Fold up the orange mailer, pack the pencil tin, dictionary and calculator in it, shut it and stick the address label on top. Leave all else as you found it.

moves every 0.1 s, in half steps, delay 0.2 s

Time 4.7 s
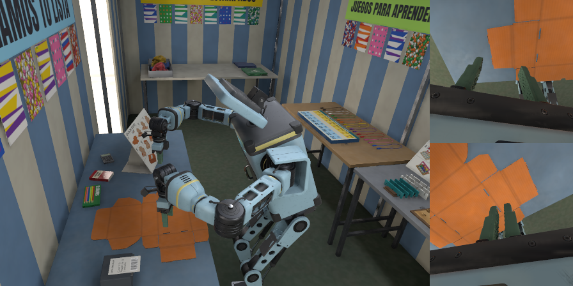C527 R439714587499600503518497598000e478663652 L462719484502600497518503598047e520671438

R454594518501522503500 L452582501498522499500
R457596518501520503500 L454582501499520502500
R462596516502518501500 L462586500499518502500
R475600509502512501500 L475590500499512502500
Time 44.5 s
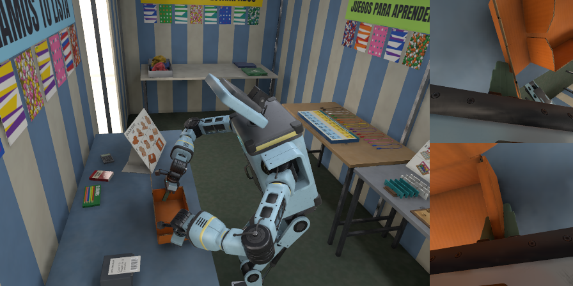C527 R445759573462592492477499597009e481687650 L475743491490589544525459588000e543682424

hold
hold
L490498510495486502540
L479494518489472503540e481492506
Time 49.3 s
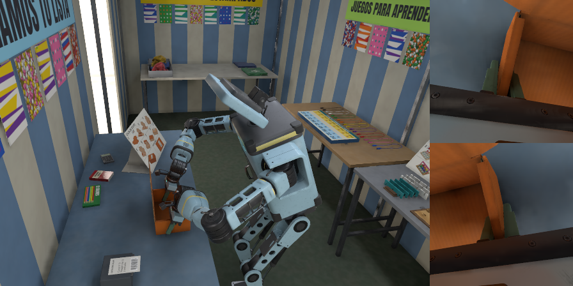C527 R444759573462592493478499598009e481687649 L458759513463592487477504597012e513693453

L499534493
hold
R499518502503498506540 L499530493494498503540
R499510502503498506540 L499522493494498503540
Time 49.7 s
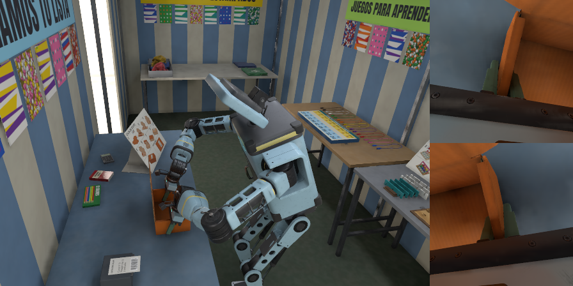C527 R444759573462592493478499598009e481687649 L458759513463592487477504597012e513693453

R499498502503500506540 L499512493494498503540
R502482501502500505540 L501496494494498503540
R509458500500500504540 L506474497496498503540
R522426505502500501540e495456518 L521438502499500502535e498468487
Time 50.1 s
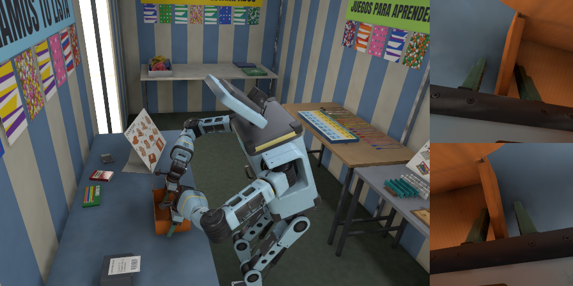C527 R445758573461592494478497598056e481686650 L459758513463592485477506597065e512693453

R534408513502500492529 L535412507502500496500e497454480
R536404526502502476500 L541404504508500484500e503450474
R533418545500510466500 L541414490514502474500
R525450572497528471500 L541434461514504474500
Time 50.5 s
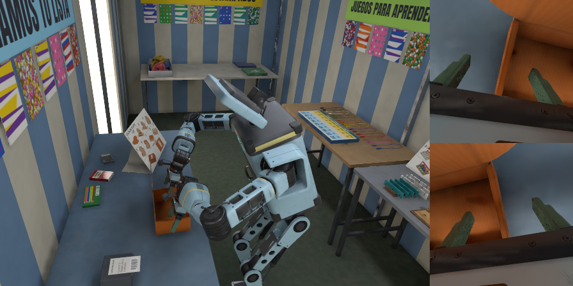C527 R451739576467594495478498598100e481676655 L465741514467594488477505597100e512684449

R517484595497546480500 L545462433511506479500
R510502608495554488500 L544486413505506487500
R507508610495556493500 L542502405502508492500
R507512610497556494500 L539510401501508494500e585484434
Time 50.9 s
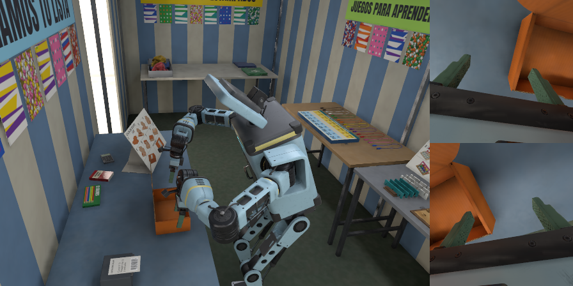C527 R455733595481598498507503600100e488672669 L474731501480598496481501598100e523678436

R507514610497556494500 L538510400500508496500e588480441
R507514610497556494500 L538508400500508496500
R506512608497556494500 L539508401500508496500
R506512608497556494500 L538508400500508496500
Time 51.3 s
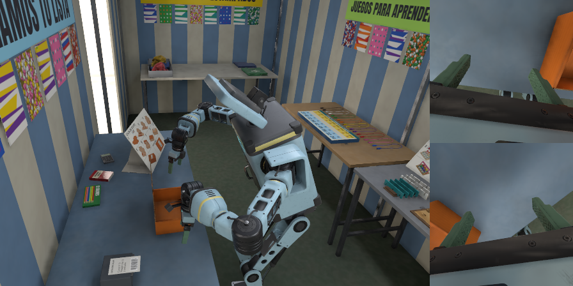C527 R456735616485599502543505590100e498672681 L481733482483598497487501599100e537676426

R506512608496556495500 L538510400500508496500
R508512608496556495500 L538510400498508495500
R508512608497554494500 L537508402498508495500
R505512609497554494500 L537508402500508496500
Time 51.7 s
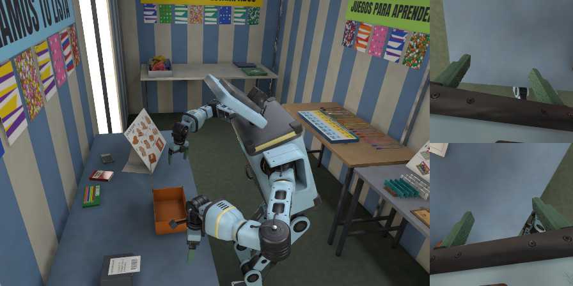C527 R457737639490599503576506565100e513671693 L489734460486599498493501600100e557673417

R504512607496556495500 L539508401500508496500
R507512606496556495500 L538506400500508496500
R506510608497556494500 L537508402500508496500
R506510608497556494500 L537508402499508497500
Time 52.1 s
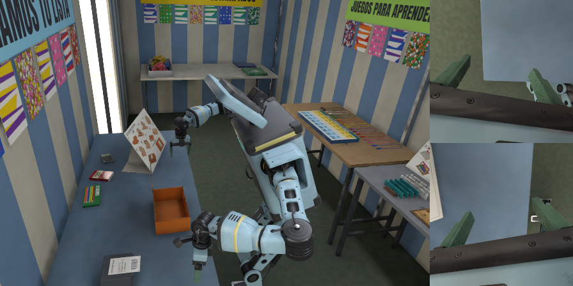C527 R459740666496600502597503523100e528668701 L498736436490599499500501600100e576668415

R505510593496548495500 L533506413499508497500
R503506554498528499500 L520504450
hold
L500502500
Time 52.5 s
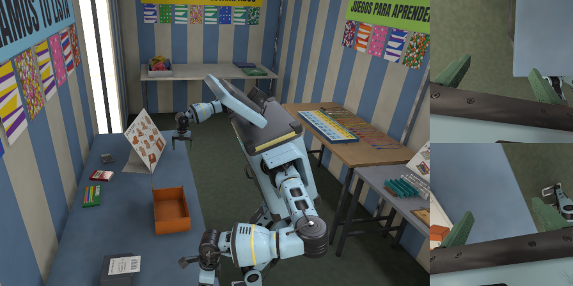C527 R461742684500600500599500490100e533667702 L504737419491600500505501600100e584665415

hold
hold
hold
R502500501
R502498501
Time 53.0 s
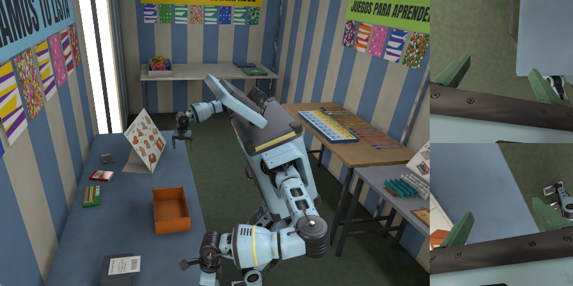C527 R461742684500600500599500490100e533667702 L504737419491600499505501600100e584665415

hold
L502500501
hold
hold
L500502500 B501499497
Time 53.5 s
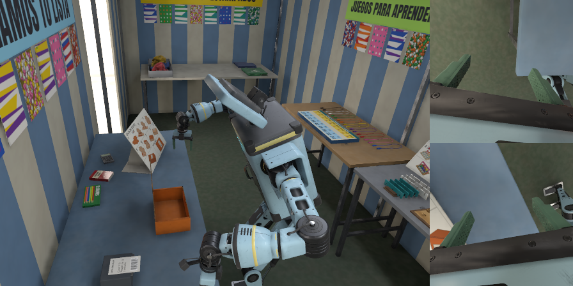C527 R461741684500600500599500490100e533666703 L504737419491600499505501600100e584665415

B505497490
B509495480
B513492471
B517489462
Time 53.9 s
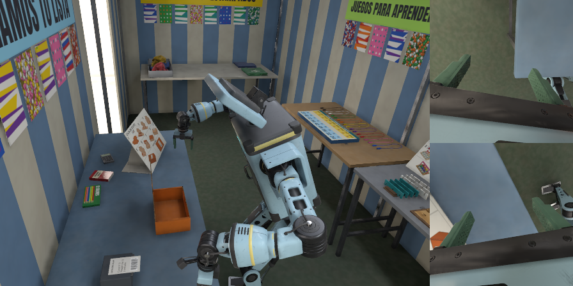C527 R463741688499600500599501487100e536667705 L498737422491600500508501600100e577665416

R500502500498500499500 B521486453
B525484445
B527482439
B530481433
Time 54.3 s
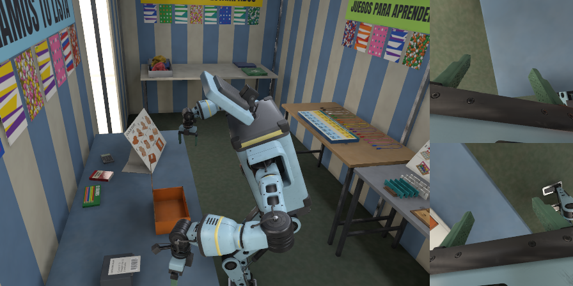C527 R470741704500600500597500476100e542667711 L475737436491600501519501598100e558665419

B532479428
B533477424
B534476421
B535475418
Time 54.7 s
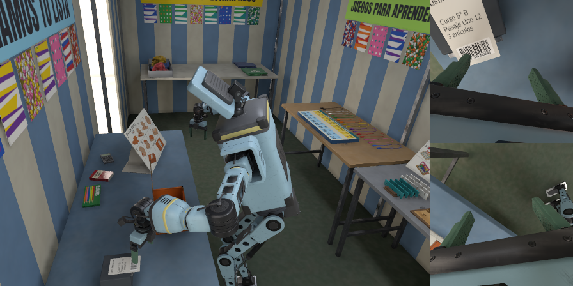C527 R490741734500600500589500454100e564667725 L432737472492600503542501591100e505665439

B536475418
B536476418
B535476420
B533477422
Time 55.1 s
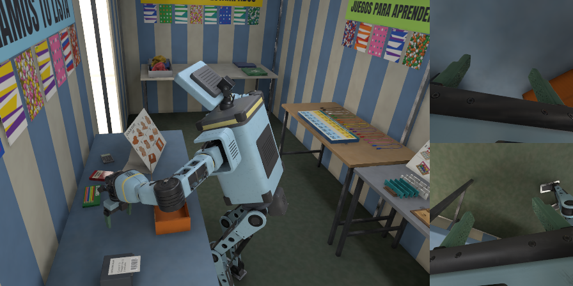C527 R514742757500600500577500436100e582667731 L402737514493600504560501580100e471665461

B532478427
B530480431
B528481437
B525483443
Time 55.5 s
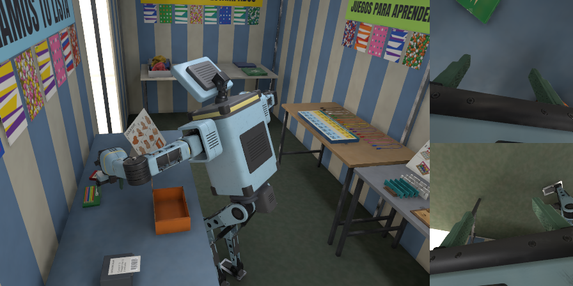C527 R545742775500600500560500420100e605667735 L380737563494600506577501564100e435665497

B522486451
B518489459
B514491468
B510494477
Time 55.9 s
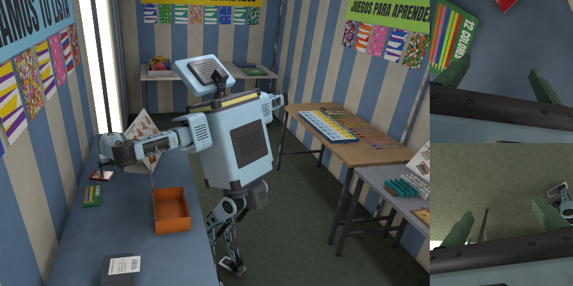C527 R571742784500600500545500411100e626667733 L372737605495600507587501550100e411665535

B506496486
hold
hold
hold
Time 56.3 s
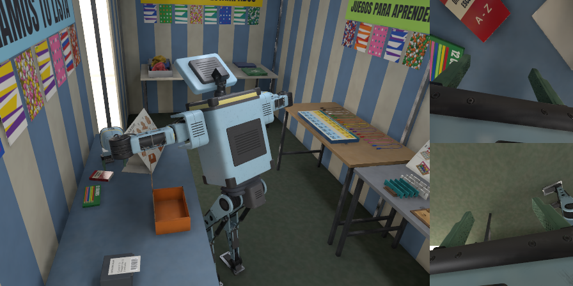C527 R578742786500600500541500409100e631667732 L371737616495600507589501545100e407665545

hold
hold
L479504464498504499510
L456508426496510498500
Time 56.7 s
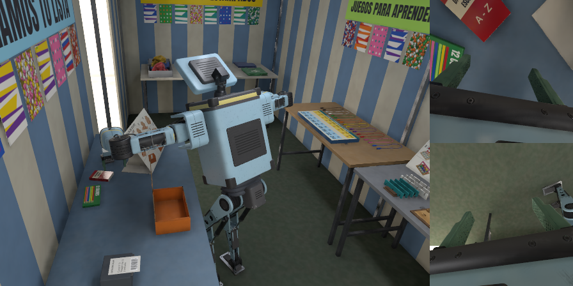C527 R578742786500600500541500409100e630667732 L371737615495600507589501545100e407665544

L446510410495512497500
L447510413495512497500
L447510413495512497500
L448510411495512497500
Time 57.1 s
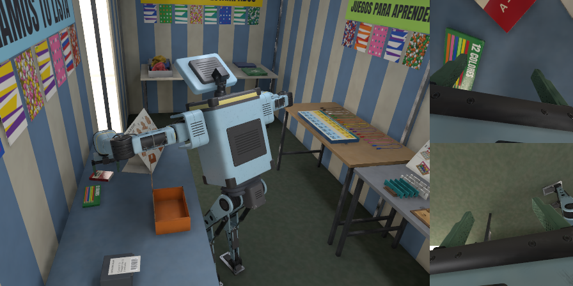C527 R578742785500600500541500409100e630667732 L360739599497600504592501538110e410663540

L448510411495512497500
L451510417495510497500
L470506450496506498500
L489502483
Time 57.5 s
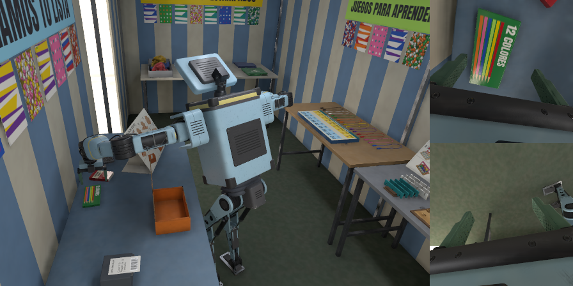C527 R578742786500600500541500409100e631667732 L349741580500600501595499530110e410663539

hold
L500498500499500502500
hold
L500506500
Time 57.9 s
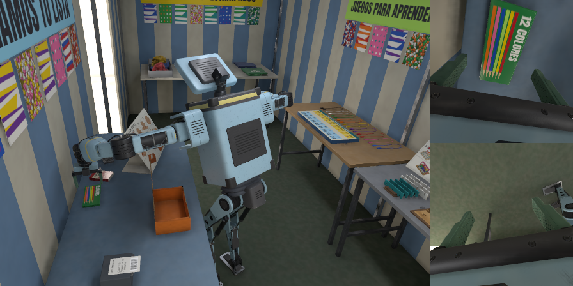C527 R578742786500600500541500409100e631667732 L348742578500600500596500529110e410663540

L502536501
L505564503500502500500
L503568504
L502556501
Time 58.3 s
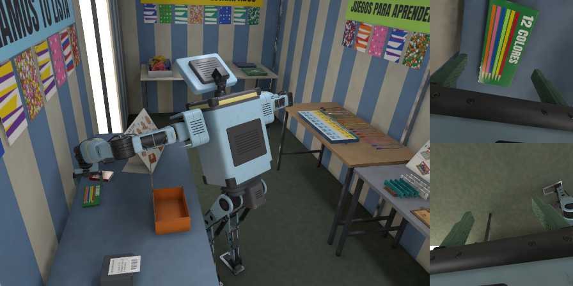C527 R578742786500600500541500409100e631667732 L348749578500600500596500528110e409664541

L500544500
L502538501
L500522500
hold
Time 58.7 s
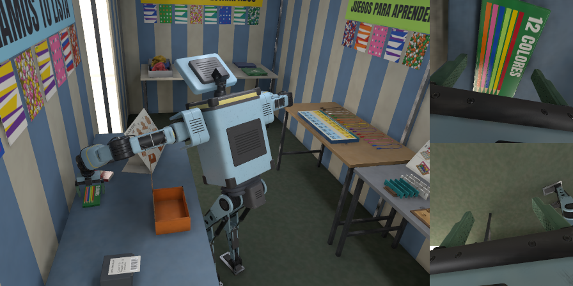C527 R578742786500600500541500409100e630667732 L348759578500600500596500528110e407667544

hold
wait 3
L501500498
hold
hold
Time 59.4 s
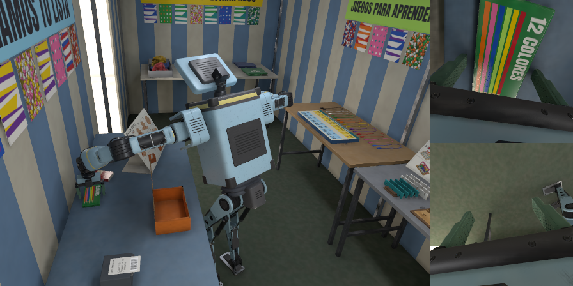C527 R578742786500600500541500409100e630667732 L348760578500600500596500528110e407668544

hold
R500500500500500500494 L500500500500500500468
hold
hold
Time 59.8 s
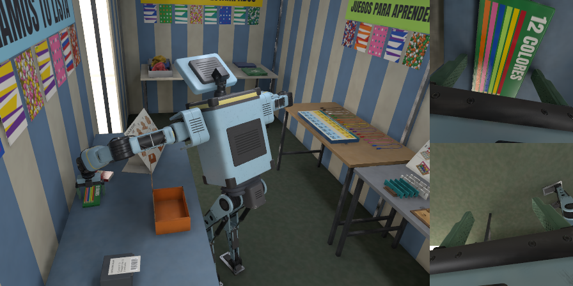C527 R578742786500600500541500409099e630667732 L348760578500600500596500528100e407668544

hold
hold
hold
R519492499 L500476500
R553476494 L500432500500500500490
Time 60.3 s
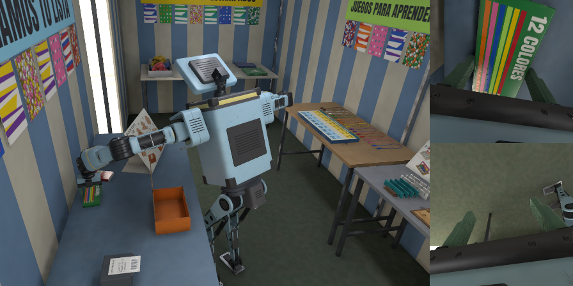C527 R578742786500600500541500409094e631667732 L348760578500600500596500528085e407668544

R579466492 L499396502500502500500
R586464492 L501386503500504500500
R585464493 L502390510500514500500
R583462492 L502392517501526498500e510492485
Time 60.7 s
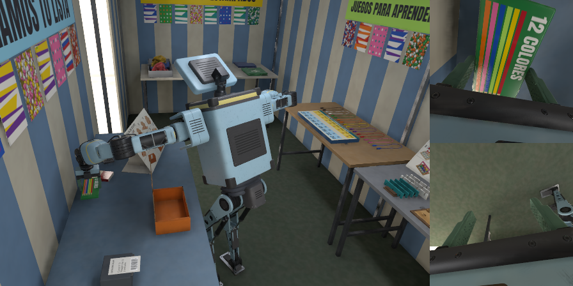C527 R593735784500600500541500409094e638662724 L348741578500600500596500527085e410662539

R583462492 L505394525501536498500e506500494
R585462493500502500500 L506394531500544500500
R585464493 L508396532498548499500
R585464493 L507396533500548500500
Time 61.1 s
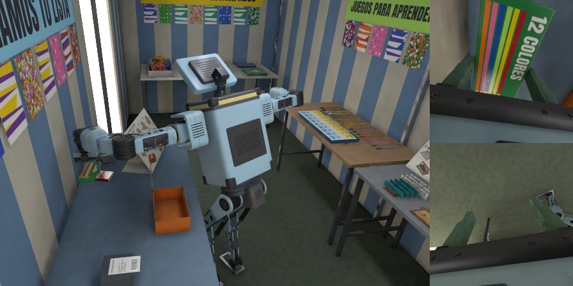C527 R611727782500600500541500409094e645658714 L350718583500600500600500502085e412661538

R566472495e515496472 L505420525500538500500
R531486496 L502462513
L500492504
hold
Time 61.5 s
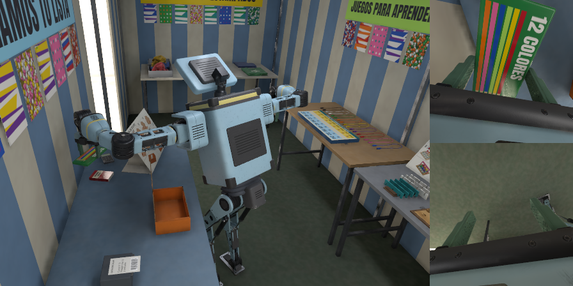C527 R624721781499600500540500409094e648656708 L351702588500600500597500476085e410660540

hold
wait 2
B500500503
B501499509
B502499516
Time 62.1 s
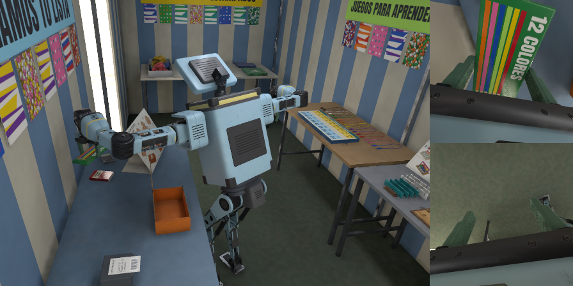C527 R624722781500600500540500409094e647656708 L351702588500600500597500476085e410661540

B503498522
B503498528
B504497534
B505497540
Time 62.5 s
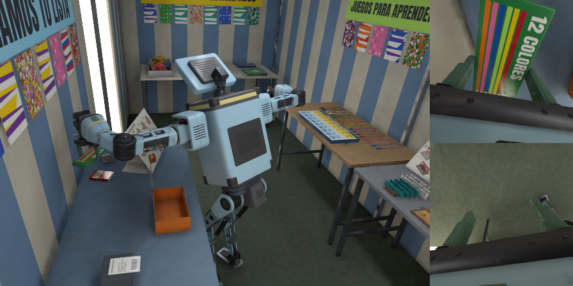C527 R615721787500600500545500411094e642656717 L353702580500600500598500481085e415661534

B505496546
B506496551
B507496556
B508495561
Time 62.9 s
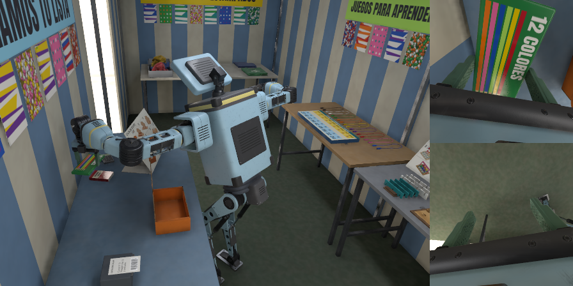C527 R593722798500600500556500417094e628657733 L359702560500600500600500494085e428661521

B508495566
B508495570
B509494573
B509494576
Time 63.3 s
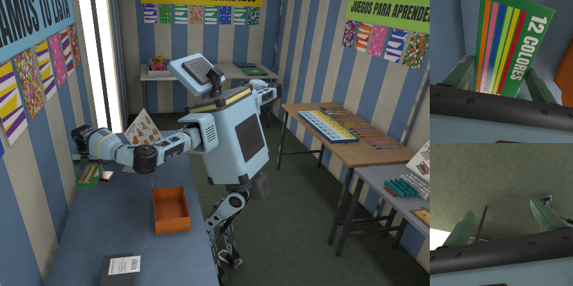C527 R559722810500600500571500429094e603657753 L373702532500600500599500513085e448661507

B510494579
B510494581
B510494583
B510494585
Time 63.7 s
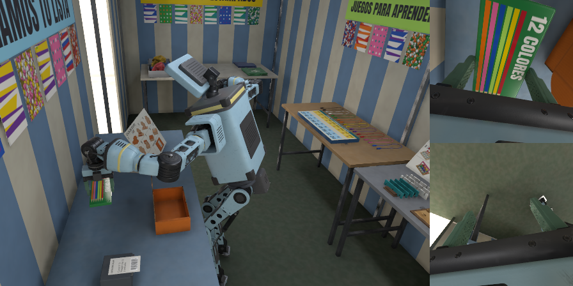C527 R520722816500600500583500445094e579657767 L393702506500600500595500532085e469661498

B510493586
B511493586
B511493586
B511494585
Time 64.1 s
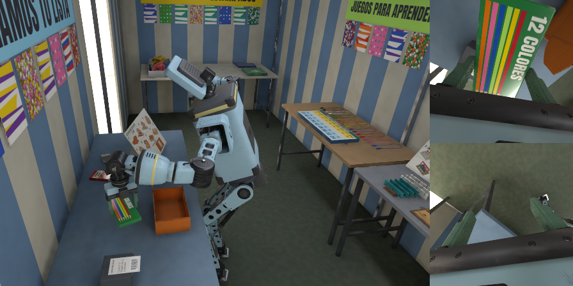C527 R464721810500600500596500470094e530657781 L431702477500600500582500558085e509661490

B510494584
B510494583
B510494581
B510494578
